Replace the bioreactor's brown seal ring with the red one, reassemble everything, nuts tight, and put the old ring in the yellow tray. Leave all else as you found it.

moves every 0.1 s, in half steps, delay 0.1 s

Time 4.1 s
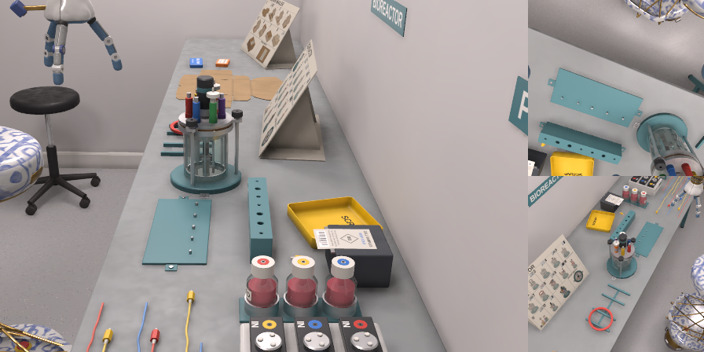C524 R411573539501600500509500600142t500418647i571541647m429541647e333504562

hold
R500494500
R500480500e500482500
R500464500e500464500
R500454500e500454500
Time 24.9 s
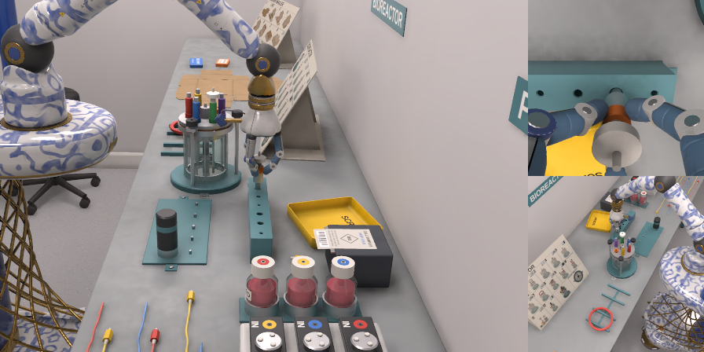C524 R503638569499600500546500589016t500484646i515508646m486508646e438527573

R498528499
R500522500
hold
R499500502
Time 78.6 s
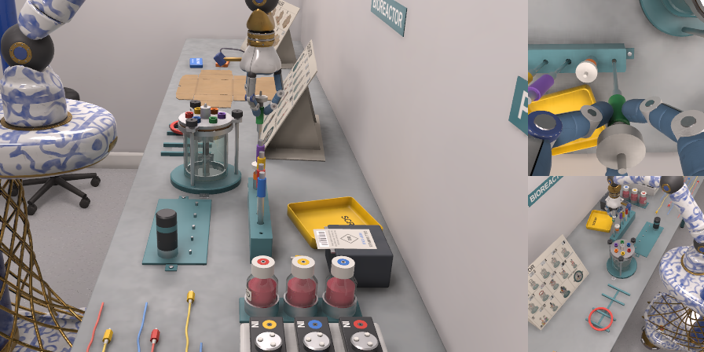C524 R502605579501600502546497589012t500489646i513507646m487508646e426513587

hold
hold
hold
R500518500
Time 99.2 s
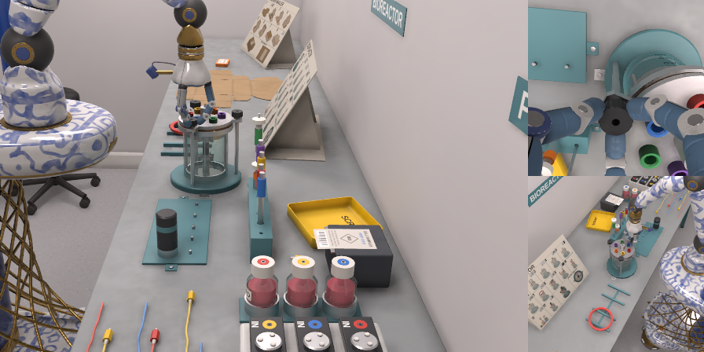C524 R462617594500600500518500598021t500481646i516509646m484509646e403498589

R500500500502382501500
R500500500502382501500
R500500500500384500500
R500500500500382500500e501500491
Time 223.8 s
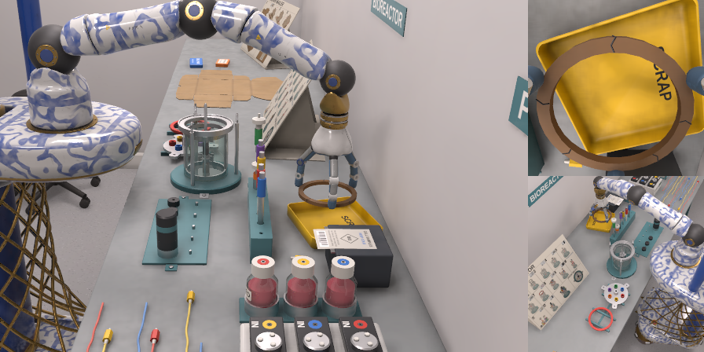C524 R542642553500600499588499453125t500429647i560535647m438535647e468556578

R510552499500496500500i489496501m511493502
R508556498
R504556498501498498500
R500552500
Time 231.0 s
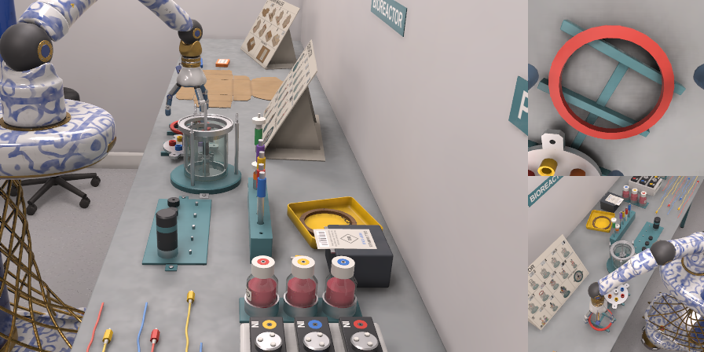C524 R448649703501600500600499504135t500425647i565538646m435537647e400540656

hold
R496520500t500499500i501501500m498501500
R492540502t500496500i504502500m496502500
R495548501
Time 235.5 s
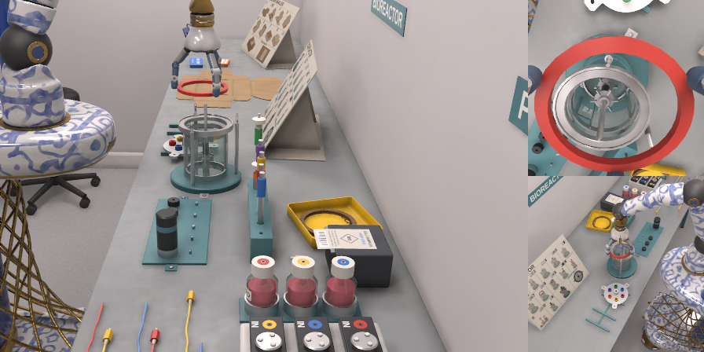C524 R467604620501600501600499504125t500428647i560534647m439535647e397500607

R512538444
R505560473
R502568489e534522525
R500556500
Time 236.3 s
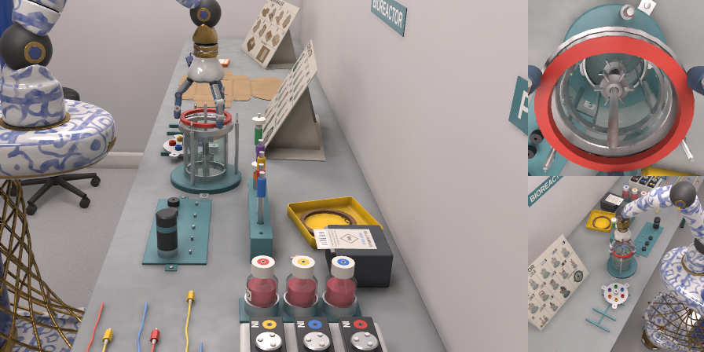C524 R469620613501600500600499504125t500428647i560534647m439535647e406505611

hold
R498506499
R497512501
R497514501
R500512500
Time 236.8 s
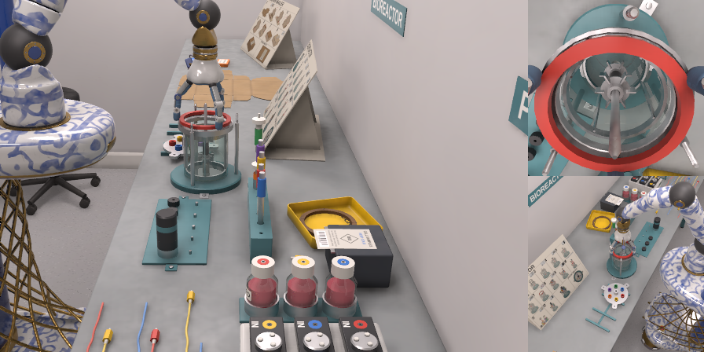C524 R468622613501600500600499504125t500428647i560534647m439535647e407505611

Ri489496501m511495502
R500504500
R500504500
hold
R500500500
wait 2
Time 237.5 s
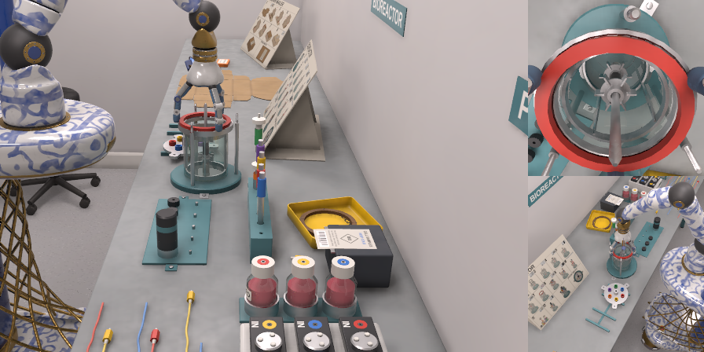C524 R468623613501600500600499504127t500427647i561535646m438535647e407505611

hold
R500500500
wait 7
R500500500
Rt500504501i494497501m506497501
Rt500501500i499500500m501500500
Rt500499500i501500500m499500500
Rt500498500i501501500m499501500
Rt500498500i502501500m498501500
Rt500497500i502501500
Rt500496500i505503500m496503500
Rm497502500
hold
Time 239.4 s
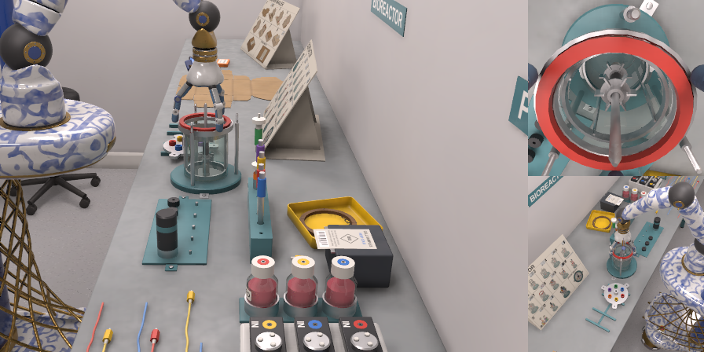C524 R468623613501600500600499504140t500421647i567539646m433539647e407505611

hold
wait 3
R500494500t500505499i495497500m504498500
R500490500t500511499i490495500m509495500
R500484500t500511499i489494500m510494500
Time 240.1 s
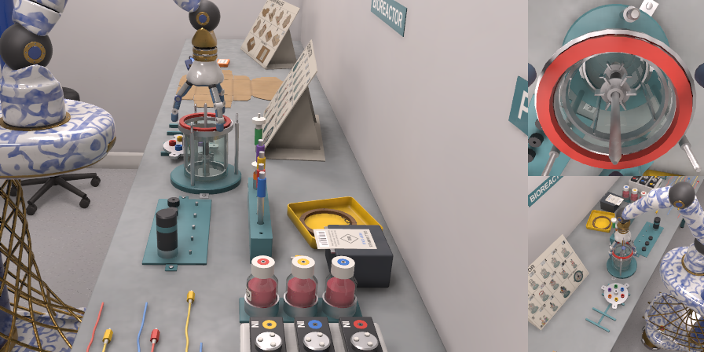C524 R468622613501600501600499504129t500427647i562536647m437536647e407505611

R500478500500498500500t500509500i489494500m510494500
R500472504500494500500t500506500i489494500m510494500
R498472511500492500500t500505500i489494500m510494500
R496476519500492500500t500506500i489494500m510494500
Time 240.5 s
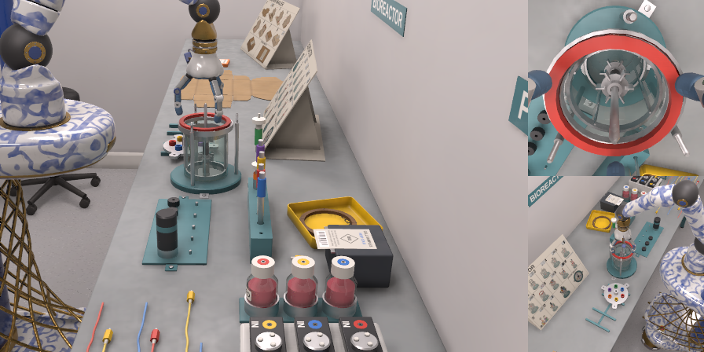C524 R468616614501600501600499507103t500437647i549529646m449529647e404503610

R493480524499494502500t500507500i489494500m510494500
R491486530500492500500t500508500i490494500m510494500
R491490534500492500500t500509500i490494500m510494500
R489496538500490500500t500509500i490494500m511494500
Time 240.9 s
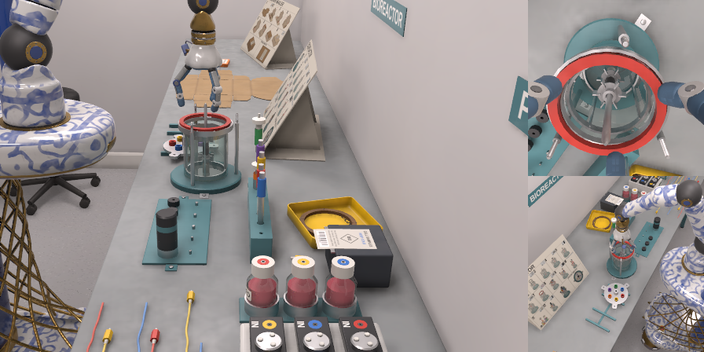C524 R466613620501600500599499513078t500446646i537522647m461522647e401502610

R487502541500490500500t500509500i490494500m511494500
R487506541500492500500t500511500i490494500m511494500
R486508538502492501500t500512500i491495500m510494500
R486510538502490501500t500512500i496497500m505497500
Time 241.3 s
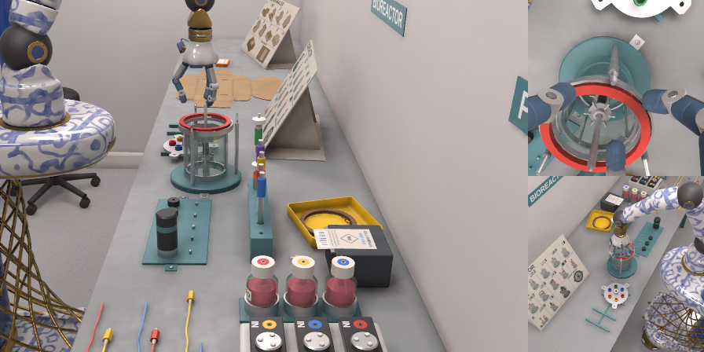C524 R463614629501600500598499519051t500459647i526515647m473515647e400502613

R486510538500490500500t500512500i497498500m504498500
R486512538500490500500t500506500
R486514538500490500500t500502499i494496498m507496498
R488516535500490500500t500502500i499500500m501500500
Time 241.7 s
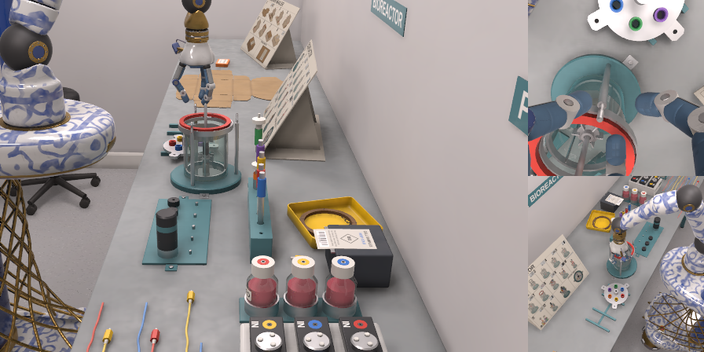C524 R460617637500600500596500527039t500469646i522513646m478513647e400503616

R487518534500492500500t500501500i499500500m501500500
R486520536502492501500t500504499i497498499m503498498
R486520536502490501500t500501500i502501500m498501500
R487520534501490498500i501500500m499500500
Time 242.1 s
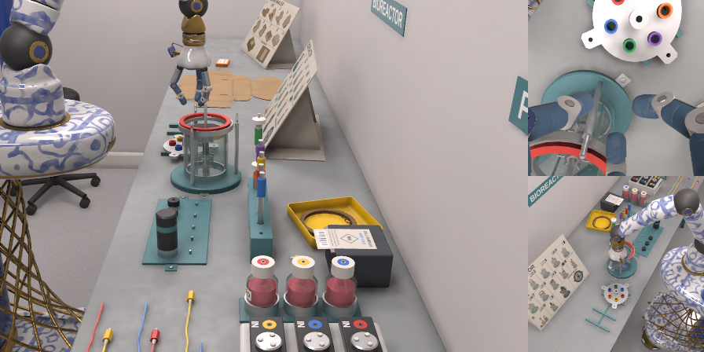C524 R457621644500600500594500533033t500472646i520511646m480511645e400505620

R488522532501490498500t500503499i497498499m503498499
R486524531500490500500t500506498i491495497m509495497
R487526529500490500500t500506498
R487526529500492500500t500498502i505503502m495503502
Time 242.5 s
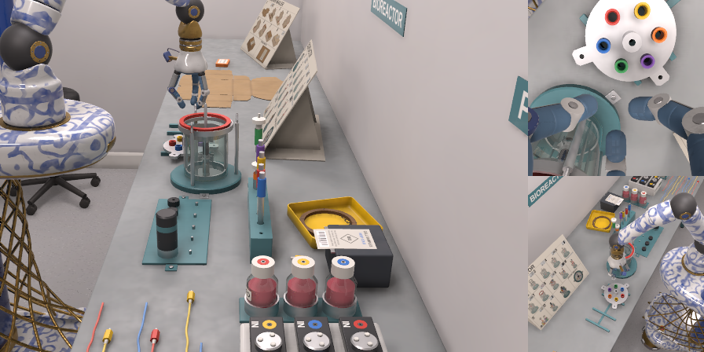C524 R454626651500600500592500540022t500477644i514508644m486508644e401508624

R488528528500492500500t500498502
R488530528502490501500t500498502e503516525
R487532525502490501500e504518524
R489532522501490498500
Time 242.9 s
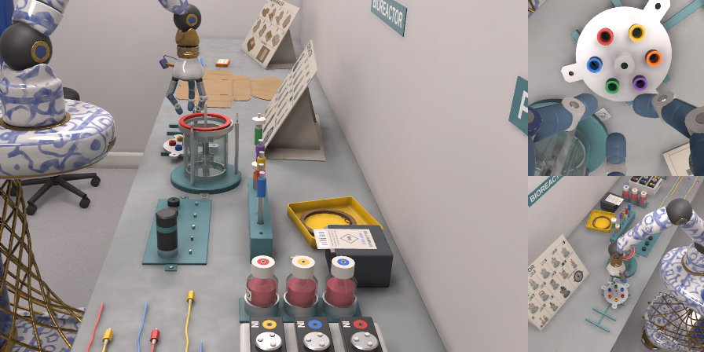C524 R451633657500600501589500546035t500474647i522513647m478513647e402512629

R491532518501490498500
R493530515500492500500
R494530510500494500500
R496526507500494500500
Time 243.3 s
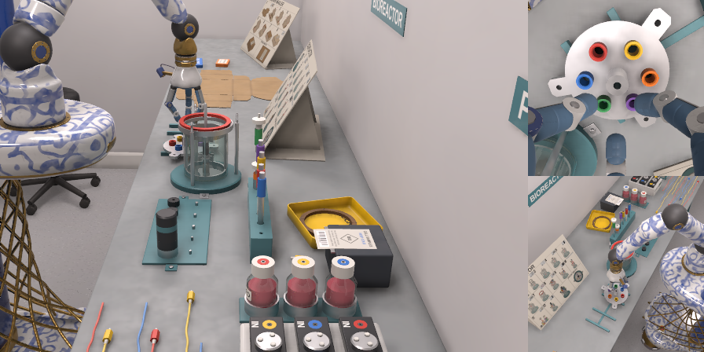C524 R450640661500600500586500551036t500474647i522513647m478513647e404515633

R496520502500494500500
R500516500
R500512500
R500506500
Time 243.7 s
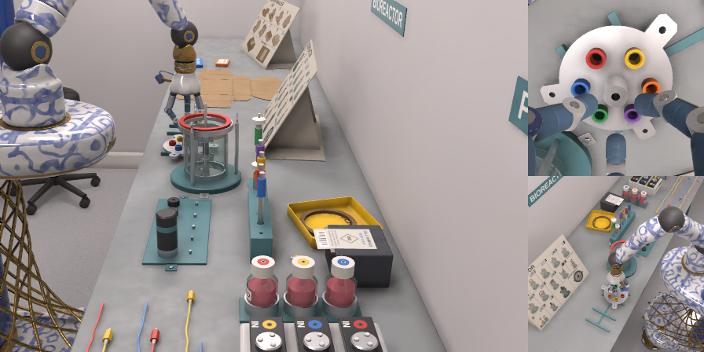C524 R449643661500600500584500554036t500474647i522513647m478513647e406517634

hold
hold
hold
R500522500
R500544500
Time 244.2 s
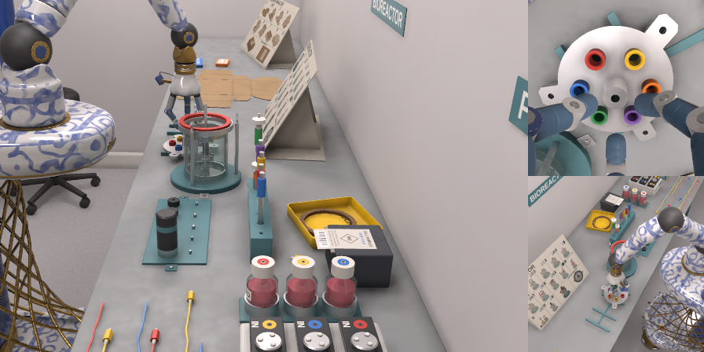C524 R449644661500600500584499554036t500474647i522513647m478513647e407518635

R501554498
R498546499
R498528499
hold
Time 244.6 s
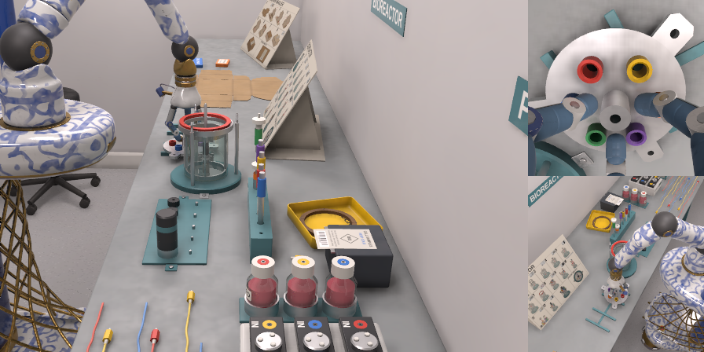C524 R449654661500600500585500553036t500474647i522513647m478513647e411524638

hold
hold
Rt500505500i495497500m504497500
hold
Rt500505500i495497500m505497500
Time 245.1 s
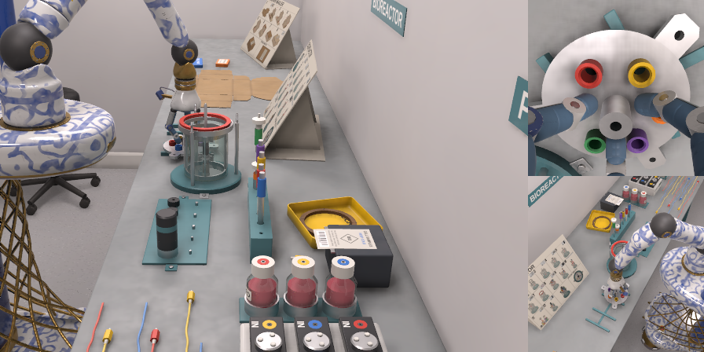C524 R449655661500600500585500553031t500477647i521512647m479512647e411524638

Rt500505500i495497500m505498500
Rt500505500i495497500m505498500
Rt500503500i499500500m505497500
Rt500505498i494496497m505497498
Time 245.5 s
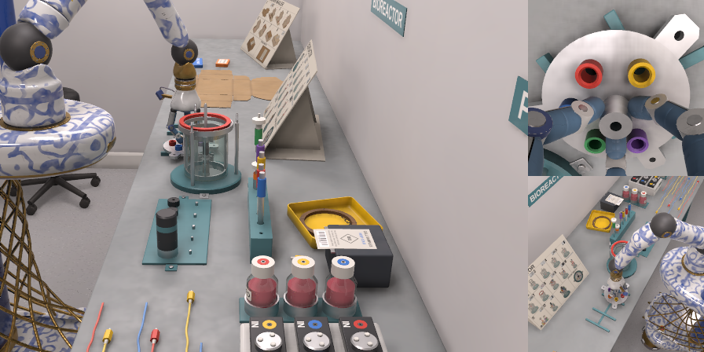C524 R449655661500600500585500553022t500481647i517510648m484509648e411524638

Rt500513493i483490490m516491490
Rt500518491i477487486m521488486
Rt500517491
hold
Ri479487487
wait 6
R500472500
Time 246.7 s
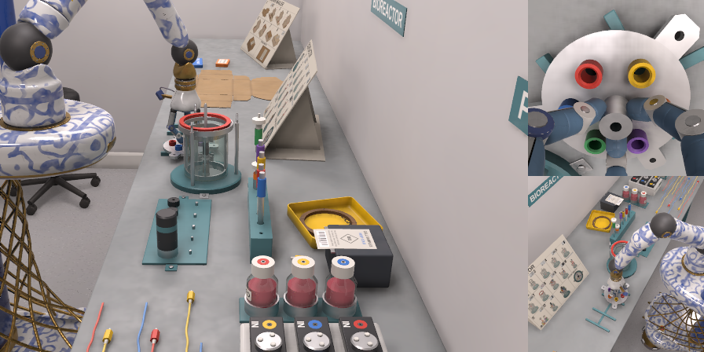C524 R449655661500600500585500553019t500483646i515509647m485509646e411524638

R502444501
R503412499t500517491i478486486m521487486
R500386496t500520489i475485483m523485484
R502376492t500522488i473483481m526484482
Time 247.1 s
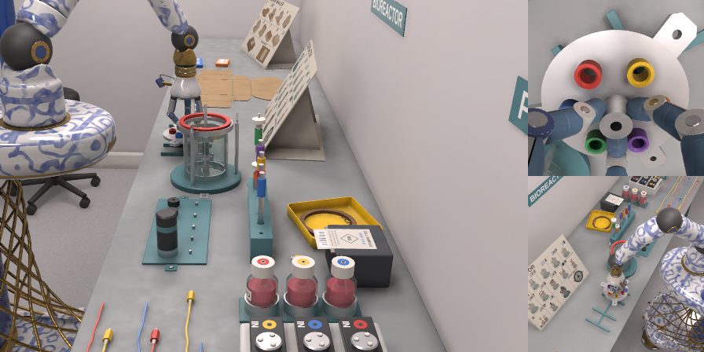C524 R450639661500600501584499554019t500483646i515509647m486509646e404515632

R508380484t500523487i472483479m527483480
R513386471500502500500
R518392459
R522402443
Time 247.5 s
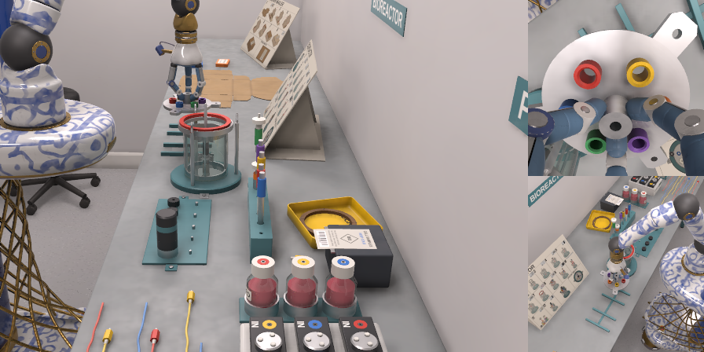C524 R452616655500600501585499553018t500483646i515509646m486509646e397504620

R527414432e479472453
R531430418
R533444410
R536462401
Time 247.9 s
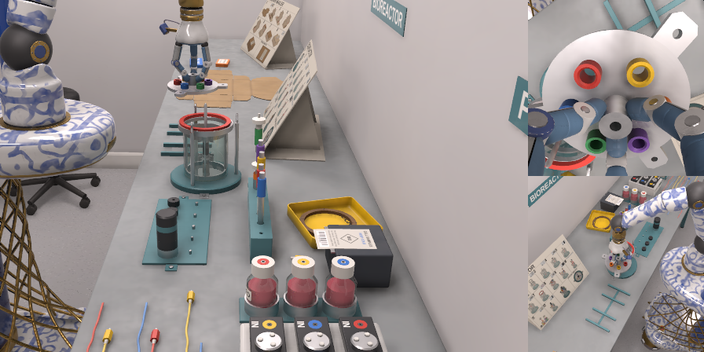C524 R459602638500600501585499553018t500483646i515509646m486509646e393499609

R537476399500502500500
R534490401
R531498409
R523510434
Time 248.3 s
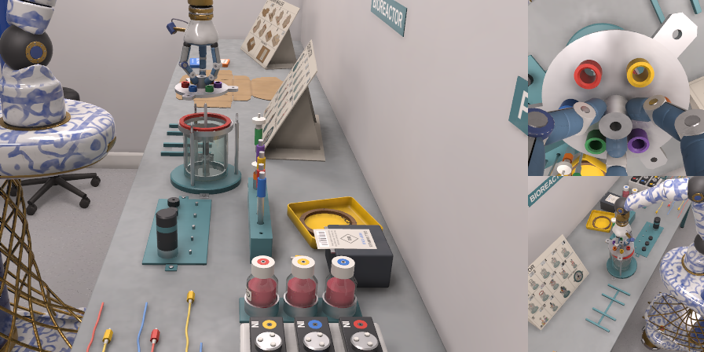C524 R466600618500600501585499552018t500483646i515509646m486509646e396498603

R513516463
R502512485
hold
hold
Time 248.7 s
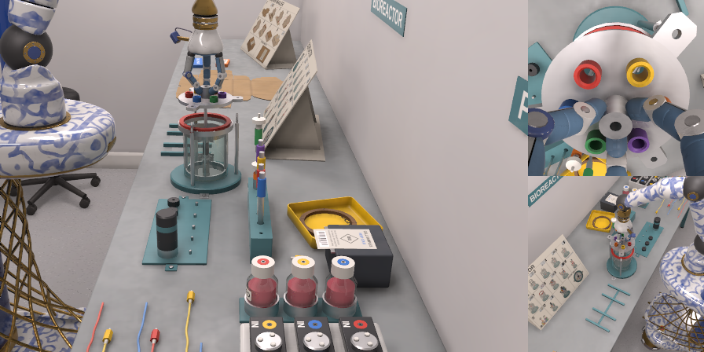C524 R468603612500600501585499552018t500483646i515509646m486509646e398499603

hold
hold
R500494500
R500498500499502502500
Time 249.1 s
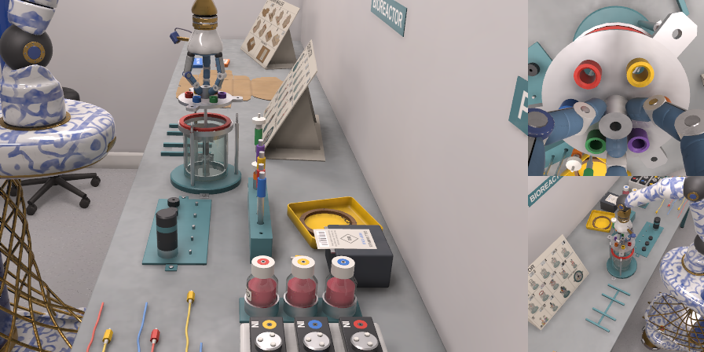C524 R468603613501600501585499552018t500483646i515509646m486509646e398499603

R500502500499504502500
R499504502i473483480m526482480
R497504501
R498504499
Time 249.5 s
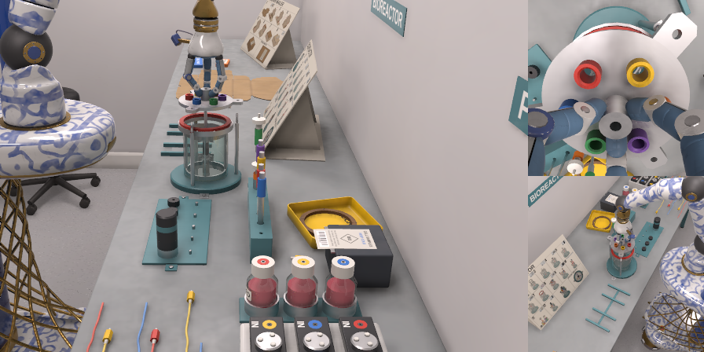C524 R468605613500600500586500551018t500483646i515509646m486509646e400500604

R500504500
R500504500
R498504499
R498504499
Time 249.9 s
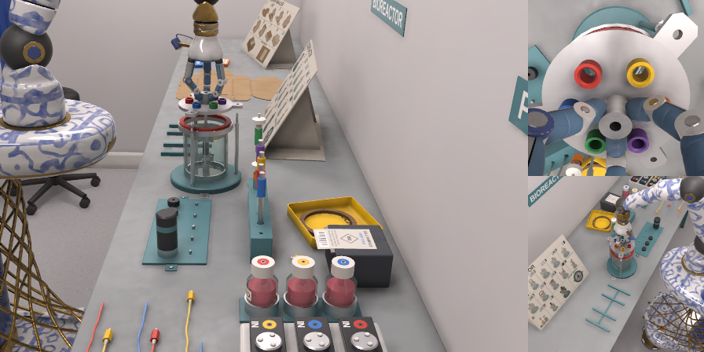C524 R468608613500600500586500551018t500483646i515509646m486509646e401500605

R500504500
R500504500
R498504499
R498504499
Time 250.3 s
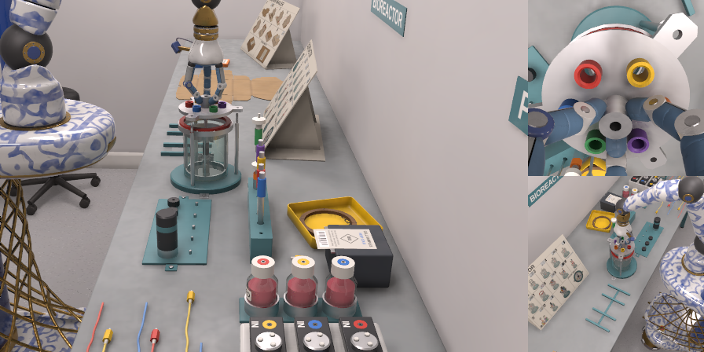C524 R468610613500600500586500551018t500483646i515509646m486509646e402501605

R498504499
R498504499
R498504499
R500504500
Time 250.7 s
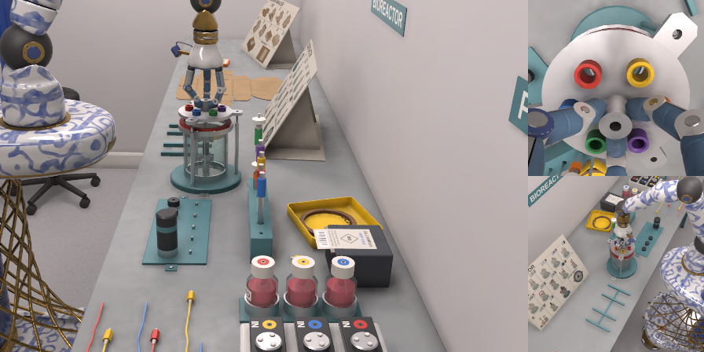C524 R468613613500600500586500551018t500483646i515509646m486509646e403501606

R500504500
R500504500
R498504499
R498504499
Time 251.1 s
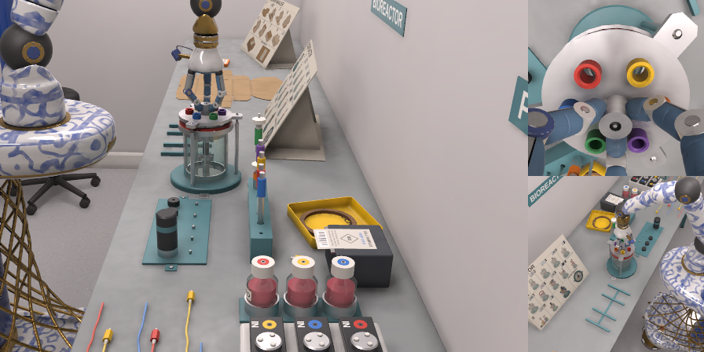C524 R468615613500600500586500551018t500483646i515509646m486509646e404502607

R498504499
R500504500
R500504500
hold
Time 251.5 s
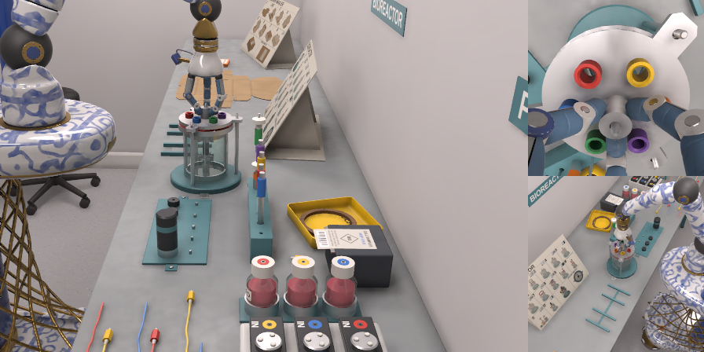C524 R468617613500600500586500551018t500483646i515509646m486509646e405503607

R500494500
hold
hold
R498494499
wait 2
Rt500522487i474483481m525483481
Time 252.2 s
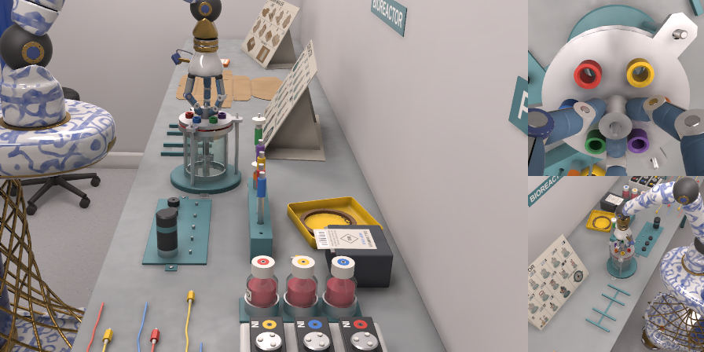C524 R468617613500600500586500551018t500483646i515509646m486509646e405503607

R500500500t500511495i487491493m513491493
Rt500499500i499500500m500500501
Ri501501500m499500500
Rt500499500i501501500m499501500
Rt500499499i501501499m499501499
Rt500497499i502501499m498501499
Rt500495500i504503500m495503500
